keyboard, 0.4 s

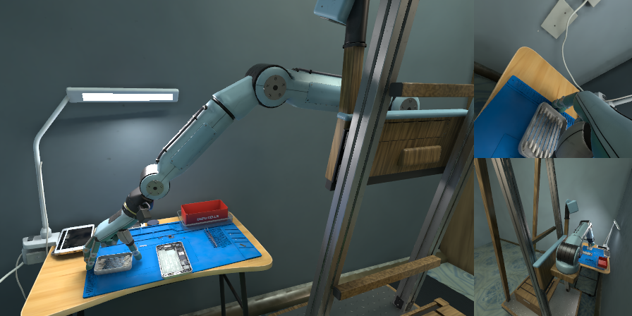R -319 430 663, -3 99 11, -96 0 -29, 96, tips 15 -11 123, 24 105 124, 6 105 125, -10 41 66, -21 39 59. Camera 451, 0 23 97, 100 -1 0

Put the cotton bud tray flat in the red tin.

> s1 x8 thumb 0 8 1 index 0 -4 1 middle 0 -6 0
